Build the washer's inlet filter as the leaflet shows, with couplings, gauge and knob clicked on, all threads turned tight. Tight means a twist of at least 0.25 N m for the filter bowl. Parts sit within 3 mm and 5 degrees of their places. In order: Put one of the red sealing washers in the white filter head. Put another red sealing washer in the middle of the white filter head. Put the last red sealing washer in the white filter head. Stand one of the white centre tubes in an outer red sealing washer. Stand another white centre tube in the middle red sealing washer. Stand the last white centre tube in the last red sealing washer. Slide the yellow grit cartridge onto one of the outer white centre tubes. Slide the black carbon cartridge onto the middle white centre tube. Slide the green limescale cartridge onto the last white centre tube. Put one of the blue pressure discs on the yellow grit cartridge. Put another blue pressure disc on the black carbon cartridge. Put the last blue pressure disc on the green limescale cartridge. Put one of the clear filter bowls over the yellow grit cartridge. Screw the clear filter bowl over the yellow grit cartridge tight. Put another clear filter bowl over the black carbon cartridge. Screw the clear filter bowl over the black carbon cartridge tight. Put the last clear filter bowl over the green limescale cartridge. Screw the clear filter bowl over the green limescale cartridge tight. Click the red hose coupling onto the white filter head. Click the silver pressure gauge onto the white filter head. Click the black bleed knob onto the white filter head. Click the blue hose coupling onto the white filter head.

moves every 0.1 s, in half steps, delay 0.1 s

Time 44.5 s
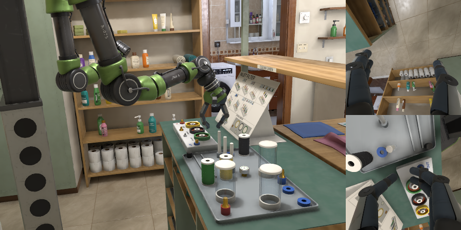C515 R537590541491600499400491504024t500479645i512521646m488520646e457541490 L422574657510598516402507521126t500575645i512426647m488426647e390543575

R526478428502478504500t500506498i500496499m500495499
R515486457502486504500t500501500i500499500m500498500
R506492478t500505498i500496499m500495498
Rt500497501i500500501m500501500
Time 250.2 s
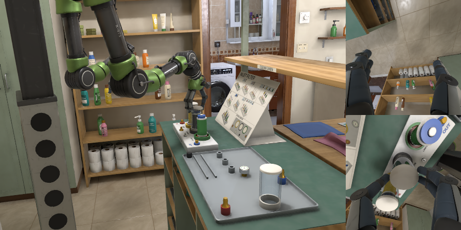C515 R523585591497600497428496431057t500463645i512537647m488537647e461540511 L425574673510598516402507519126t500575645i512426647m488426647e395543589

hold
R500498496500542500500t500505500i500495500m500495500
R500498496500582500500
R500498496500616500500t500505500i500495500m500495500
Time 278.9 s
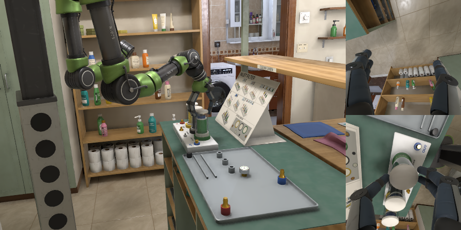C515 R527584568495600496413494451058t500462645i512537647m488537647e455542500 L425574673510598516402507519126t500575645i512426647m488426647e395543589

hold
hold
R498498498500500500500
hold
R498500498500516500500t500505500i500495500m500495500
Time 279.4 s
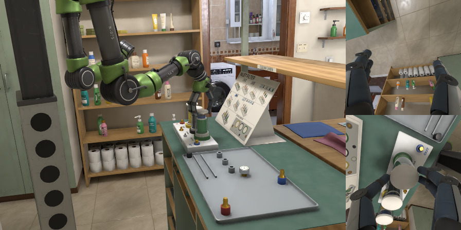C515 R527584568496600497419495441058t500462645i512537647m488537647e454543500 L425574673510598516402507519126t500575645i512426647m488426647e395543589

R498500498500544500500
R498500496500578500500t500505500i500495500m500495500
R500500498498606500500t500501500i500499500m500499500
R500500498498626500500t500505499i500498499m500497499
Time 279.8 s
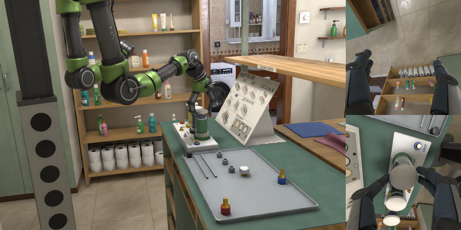C515 R527584568495600498409495459053t500465645i512534647m488535647e455542501 L425574672510598516402507519126t500575645i512426647m488426647e395543589

R500500498498636498500t500509498i500495499m500495499
R500498496498640498500t500510498i500494499m500493499
R498498496498640498500i500494499m500493499
R498498496498616498500i500493499
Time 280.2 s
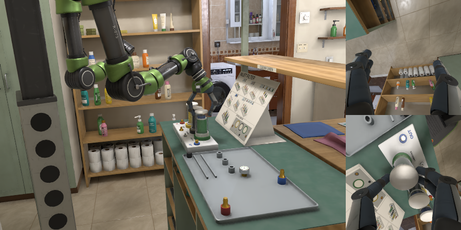C515 R527584568494600501403494523052t500466645i512534646m488535646e459541507 L425574673510598516402507519126t500575645i512426647m488426647e395543589

R500498498498572500500
hold
hold
R500498498500502500500
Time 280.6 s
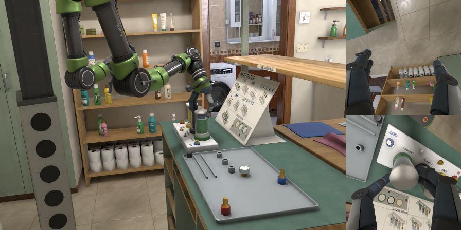C515 R527584568496600503434495575051t500466645i512534646m488535646e463539513 L425574673510598516402507519126t500575645i512426647m488426647e395543589

hold
hold
R500498498500512500500t500506499i500495499m500494499
R500498498500514500500t500502500i500498500m500498500
R500498500500474500500t500499500i500501500m500501500
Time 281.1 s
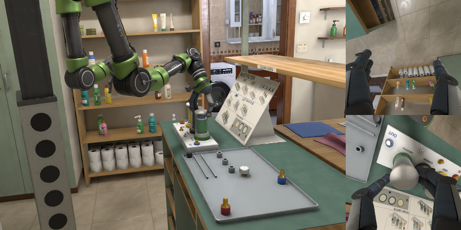C515 R527584568497600503436495576051t500466645i512534646m488535646e463539513 L425574673510598516402507519126t500575645i512426647m488426647e395543589

R500498500500422500500t500498500i500502500m500502500
R500498500500382500500t500498500i500502500m500502500
R498498498500366500500
R498498498502362498500
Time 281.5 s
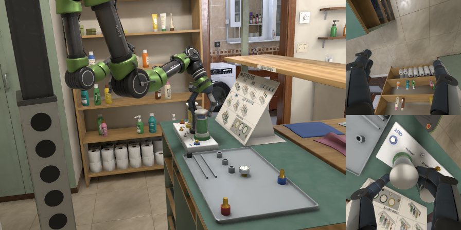C515 R527584568495600502415495553056t500464645i512536646m488536646e461540510 L426574673510598516402507519126t500575645i512426647m488426647e395543589

R498498500502362498500
R498498500502366498500t500499500
R500498500502376498500
R500498500504414498500
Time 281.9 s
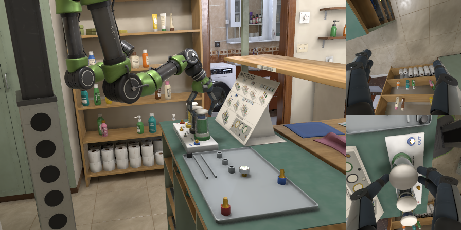C515 R527584568494600497403494475057t500463645i512537646m488537646e456542502 L425574672510598516402507519126t500575645i512426647m488426647e395543589

hold
R500498498502484498500
hold
hold
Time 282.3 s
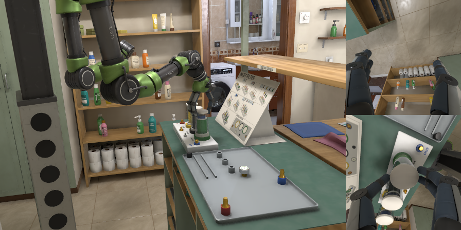C515 R527584569496600497419495442057t500463645i512537646m488537646e454543500 L425574673510598516402507519126t500575645i512426647m488426647e395543589

R498500498
R498500498500516500500t500505500i500495500m500495500
R498500498500544500500
R498500496500578500500i500495500m500495500
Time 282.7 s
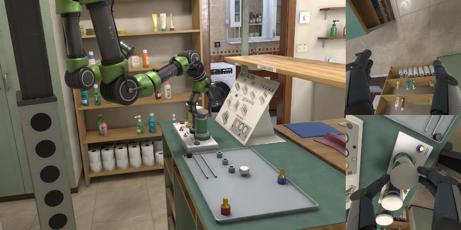C515 R527584568497600497418495442056t500463645i512536646m488536646e454543500 L425574673510598516402507519126t500575645i512426647m488426647e395543589

R500500498500608500500t500501500i500499500m500499500
R500500498500626500500t500505500i500497500m500497500
R500500498500636500500t500509498i500495499m500495499
R500500496498638500500t500510498i500494499m500494499
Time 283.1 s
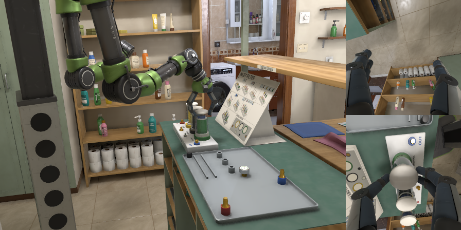C515 R527584568494600499400494493052t500465645i512534647m488534647e456542503 L425574672510598516402507519126t500575645i512426647m488426647e395543589

R498500496498640500500t500510498i500493499m500493499
R498498498498616500500
R498498498498572498500
R500498498498532500500
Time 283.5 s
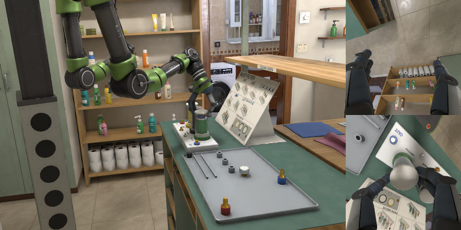C515 R527584568496600504424494565051t500466645i512534646m488534647e462540511 L425574673510598516402507519126t500575645i512426647m488426647e395543589

hold
hold
hold
R500498498500512500500t500506499i500494499m500494499
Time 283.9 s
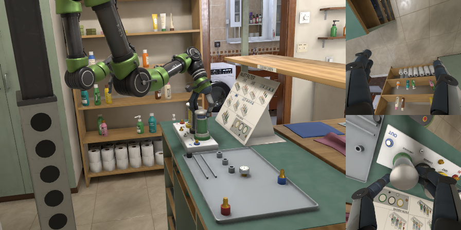C515 R527584568496600503434495575051t500466645i512534647m488534647e463539513 L425574673510598516402507519126t500575645i512426647m488426647e395543589

R500498498500514500500t500502500i500498500m500498500
R500498500500476500500t500499500i500501500m500501500
R500498500500424500500t500498500i500502500m500502500
R498498500500384500500t500498500i500502500m500503500
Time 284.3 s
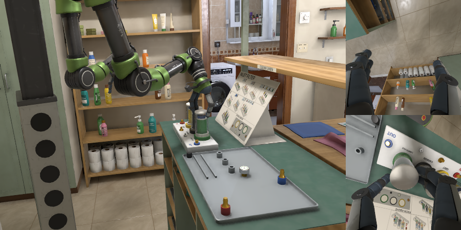C515 R527584568496600503435495576052t500466645i512535647m488535647e463539513 L425574673510598516402507519126t500575645i512426647m488426647e395543589

R498498500500366500500m500502500
R498498498502362498500t500499500i500501500
R498498500502362498500
R498500500502366498500
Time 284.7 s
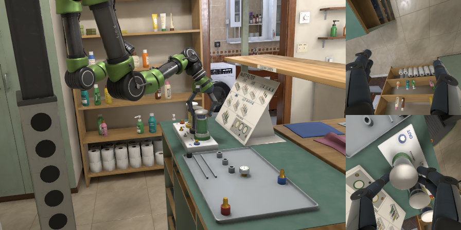C515 R527584568494600500401494515056t500463645i512537647m488537647e458541506 L425574673510598516402507519126t500575645i512426647m488426647e395543589

R500500500502376498500
R502498500504414496500
R500498498
R500498498502484498500
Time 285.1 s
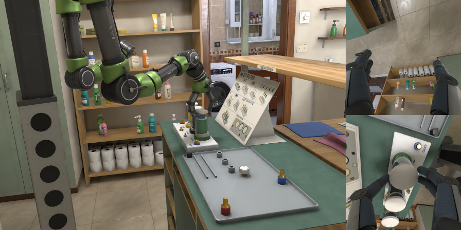C515 R527584569496600496416494447057t500463645i512537647m488537647e455542500 L425574673510598516402507519126t500575645i512426647m488426647e395543589

hold
hold
hold
R498500496500530500500t500505500i500495500m500495500
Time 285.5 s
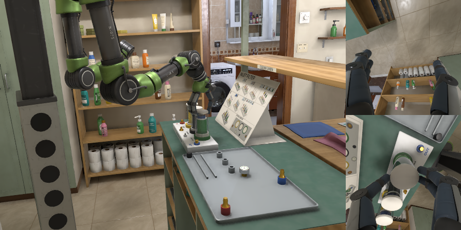C515 R527584569497600497420496441057t500463645i512537647m488537647e454543500 L425574673510598516402507519126t500575645i512426647m488426647e395543589

R498500496500562502500
R498500496500596502500i500495500m500495500
R498500498500618500500t500501500i500499500m500499500
R500500498498632498500t500505499i500498499m500497499
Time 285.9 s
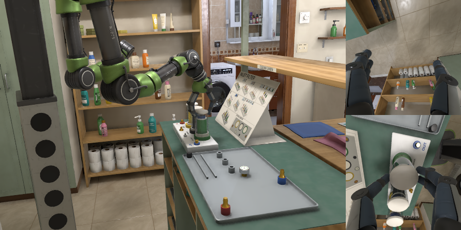C515 R527584568495600498406494466053t500465645i512534647m488535647e455542501 L425574672510598516402507519126t500575645i512426647m488426647e395543589

R500498498498638498500t500509499i500495499m500495499
R500498496498640498500t500510498i500494499m500494499
R498498496498632500500
R498498498498594500500i500493499m500493499
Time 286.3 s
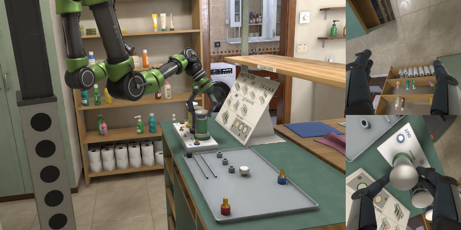C515 R527584568495600502409495542052t500466645i512534646m488534647e459541508 L425574673510598516402507519126t500575645i512426647m488426647e395543589

R500498498498552500500
hold
hold
hold
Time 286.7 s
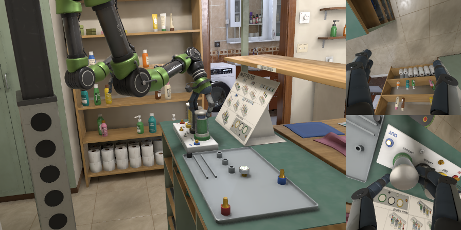C515 R527584568497600503434495575051t500466645i512534646m488535647e463539513 L425574673510598516402507519126t500575645i512426647m488426647e395543589

hold
R500498498500510500500t500504500i500496500m500496500
R498498498500514500500t500499500i500499500m500499500
R500498500502476500500t500498500i500501500m500501500
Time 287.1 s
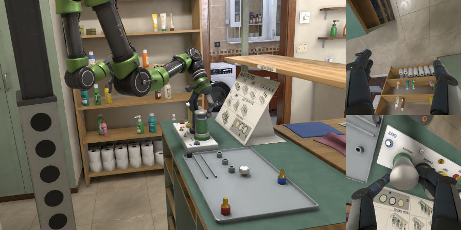C515 R527584568496600503437495577052t500466645i512535647m488535647e463539513 L425574673510598516402507519126t500575645i512426647m488426647e395543589

R500498500502424500500t500498500i500502500m500502500
R500498500500384500500m500502500
R498498498500366500500i500501500
R498498498500362498500
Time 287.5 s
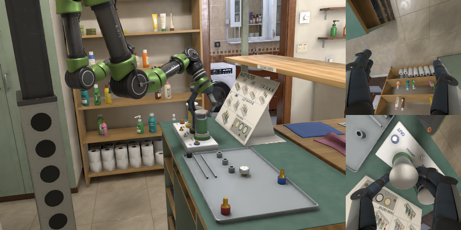C515 R527584568495600502415494553056t500463645i512536647m488536647e461540510 L426574673510598516402507519126t500575645i512426647m488426647e395543589

R498498498502362498500t500499500
R498500500502366498500
R500500500504376498500
R500498500504414498500
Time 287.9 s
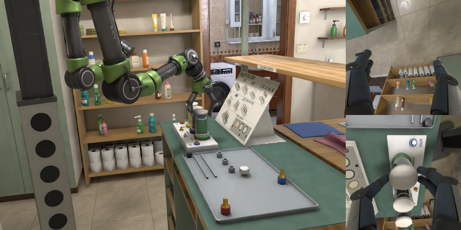C515 R527584568494600497403494475057t500463645i512537647m488537647e456542502 L425574672510598516402507519126t500575645i512426647m488426647e395543589

R500498498504454498500
R500498498502484498500
hold
hold
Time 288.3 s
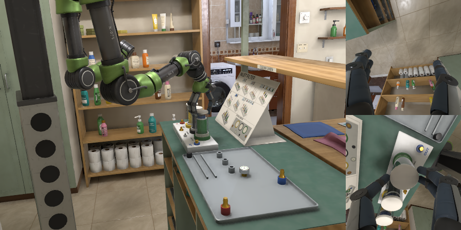C515 R527584568496600497420495441057t500462645i512537647m488537647e454543500 L425574673510598516402507519126t500575645i512426647m488426647e395543589

hold
hold
R498500498500530500500t500504500i500496500m500496500
R498500498500562500500t500505500i500495500m500495500
R498500496500596500500t500505500i500495500m500495500
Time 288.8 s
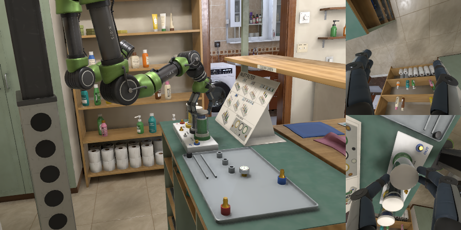C515 R527584568496600497415495448055t500464645i512535647m488536647e454543500 L425574672510598516402507519126t500575645i512426647m488426647e395543589

R500498496500618500500t500499500i500499500m500495500
R500498496498632500500t500503500i500498500m500498500
R500498498498638500500t500507499i500496499m500496499
R500498498498640498500t500511498i500494499m500494499
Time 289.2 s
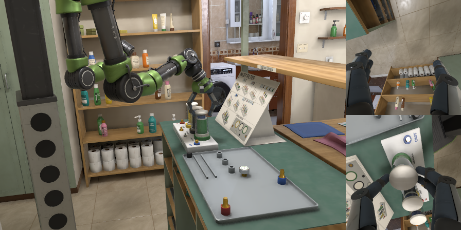C515 R527584568494600500401494513052t500464645i512534647m488534647e456542504 L425574673510598516402507519126t500575645i512426647m488426647e395543589

R500498498498632498500i500494499
R500498498498594498500i500493499m500493499
R500498498498550500500
hold
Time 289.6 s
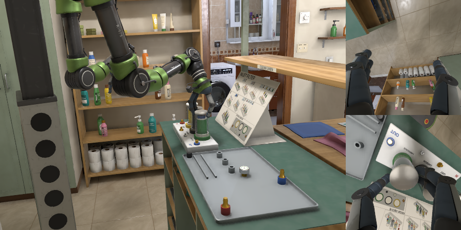C515 R527584568496600503429495570051t500466645i512533647m488534647e462540512 L425574673510598516402507519126t500575645i512426647m488426647e395543589

hold
hold
hold
R500498498500512500500t500505499i500496499m500496499
R500496498500514500500t500499500i500499500m500499500
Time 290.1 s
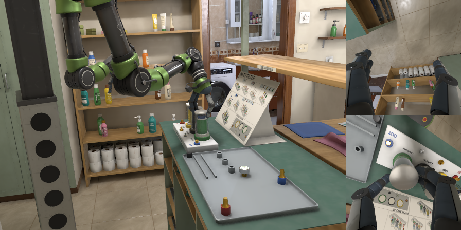C515 R527585568496600503434495575051t500466645i512533647m488534647e463539513 L425574673510598516402507519126t500575645i512426647m488426647e395543589

R500498498500476500500t500498500i500501500m500501500
R500498500502424500500t500497500i500503500m500503500
R500498500502384500500
R498498498502366498500
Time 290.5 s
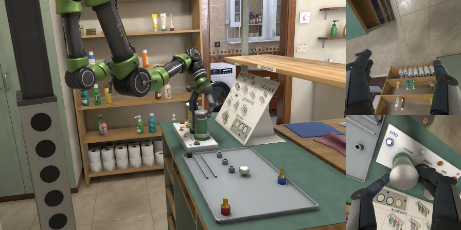C515 R527584568495600503426495567055t500464645i512536647m488535647e462539512 L425574673510598516402507519126t500575645i512426647m488426647e395543589

R498498498502362498500
R498500498502362496500
R500498500502366496500
R500498500502376496500
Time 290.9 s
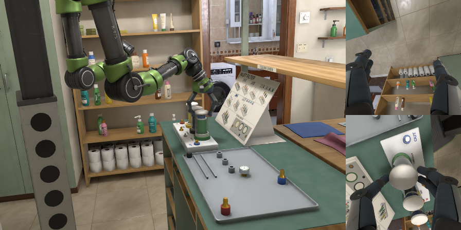C515 R527584568494600499400494495057t500463645i512537647m488537647e457542504 L425574672510598516402507519126t500575645i512426647m488426647e395543589

R500498500502414498500
R500498500502454498500
hold
hold
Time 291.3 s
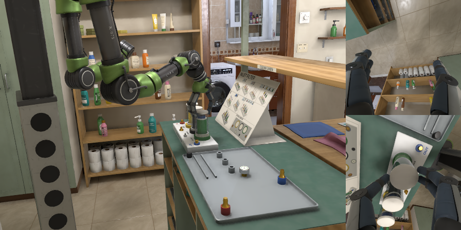C515 R527584568496600496418495442057t500463645i512537647m488537647e454543500 L425574673510598516402507519126t500575645i512426647m488426647e395543589

hold
hold
hold
R498500498500530500500t500504501i500496500m500496500
R498500496500562500500t500505501i500495500m500495500
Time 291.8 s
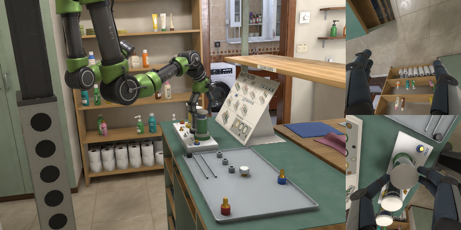C515 R527584568497600497419495441058t500463645i512537647m488537647e454543500 L425574673510598516402507519126t500575645i512426647m488426647e395543589

R498500496500596500500t500505500i500495500m500495500
R500500496500618500500t500501500i500499500m500499500
R500500496500632500500t500504499i500498500m500498500
R500500496500638500500t500508498i500495499m500495499
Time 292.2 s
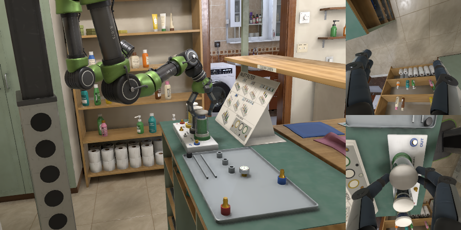C515 R527584568495600498404495474053t500464646i512534647m488534647e455542502 L425574673510598516402507519126t500575645i512426647m488426647e395543589

R500500496498640498500t500511498i500493499m500493499
R500498496498632498500t500510498
R498498498498594498500
R500498498498550500500
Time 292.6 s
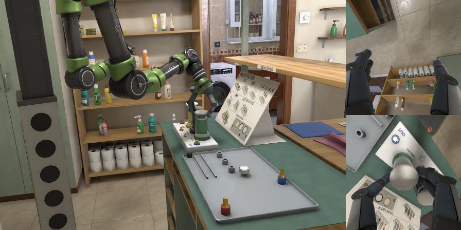C515 R527585568495600503420495559051t500466645i512534647m488534647e461540510 L425574673510598516402507519126t500575645i512426647m488426647e395543589

hold
hold
hold
hold
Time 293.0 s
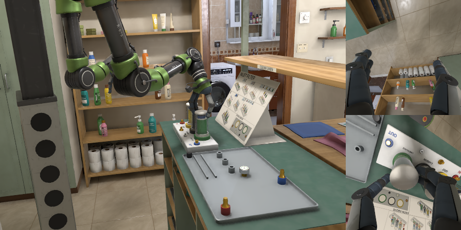C515 R527585568496600503434495575051t500466645i512534647m488534647e463539513 L425574673510598516402507519126t500575645i512426647m488426647e395543589

R498498498500512500500t500504499i500496499m500497499
R498498498500514500500t500499500i500499500m500499500
R500498498500476500500t500498500i500502500m500502500
R500498500500424500500t500498500i500503500m500503500
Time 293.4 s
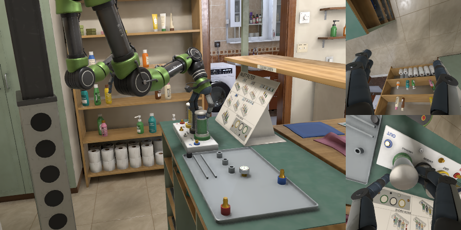C515 R527585568496600503438495578053t500464645i512535647m488535647e464539513 L425574673510598516402507519126t500575645i512426647m488426647e395543589

R498498500500384500500
R498498498502366498500i500501500
R498498498502362498500
R500498498502362498500
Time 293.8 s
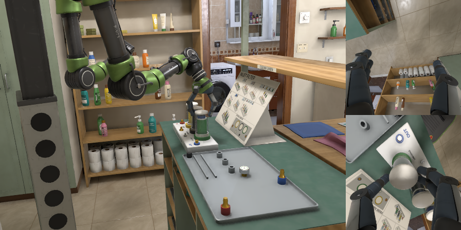C515 R527584568494600500403494525057t500463645i512537647m488537647e459541508 L425574673510598516402507519126t500575645i512426647m488426647e395543589

R500498500502366498500
R500500500502376498500
R500498500504414496500
hold
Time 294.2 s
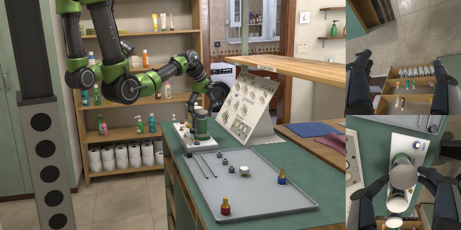C515 R527584568495600496410494458058t500463645i512537647m488537647e455542501 L425574672510598516402507519126t500575645i512426647m488426647e395543589

R500498498502484498500t500499500
hold
hold
hold
